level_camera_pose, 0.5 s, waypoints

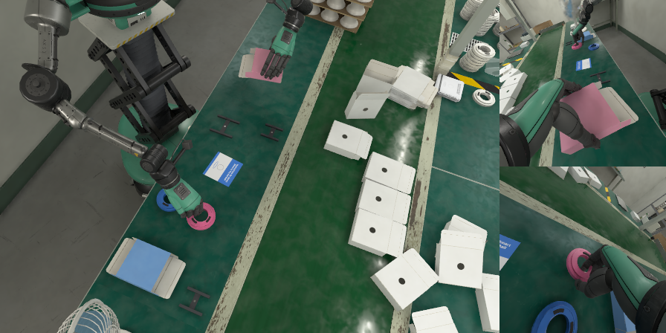R -114 985 422, 0 100 -1, 77 0 -64, 6, tips 15 32 124, 15 64 125, 7 44 67, -10 40 59, -21 40 54. L 119 883 956, -34 94 1, 20 6 98, 96, tips 15 17 121, 22 -109 123, 4 -109 124, -13 -108 121, -28 -106 101. Base. Camera 1039, 5 86 50, 100 -6 0
R471746356500600499577500436006t500500500i500500500m500500500r500500500l500500500 L530721489466594501520506598096t500500500i500500500m500500500r500500500l500500500 B500500500

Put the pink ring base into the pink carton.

R471736386500600500587500451000t501513496i502488496m500501496r499502496l500501497 L530721489465594501519506598096t499490503i500504501m500505501r500503501l500500501
